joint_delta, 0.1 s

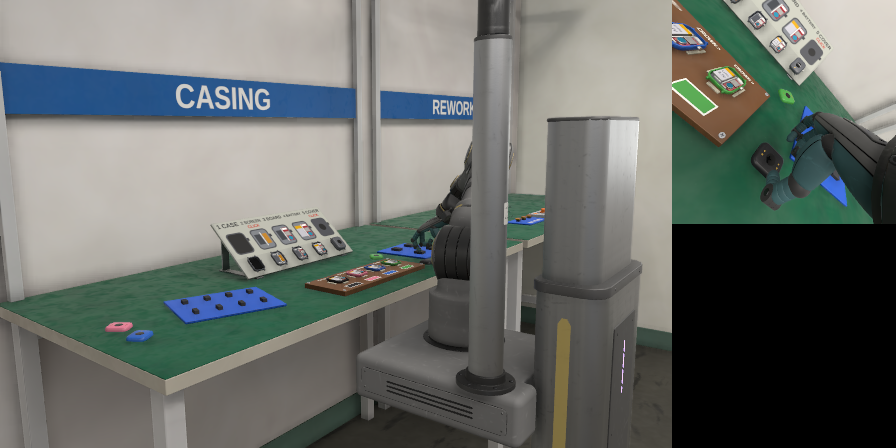R joints 80 44 28 74 17 47 -69, 395 -429 26, 0 0 -100, 100 -5 0, 30, tips 13 10 91, 13 69 92, 5 36 62. Torso joints 417. Base. Camera -432 948 364, 64 -76 -15, -77 -64 -2

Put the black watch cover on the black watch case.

R502513500512502477491499t500500500i500500500m500500499
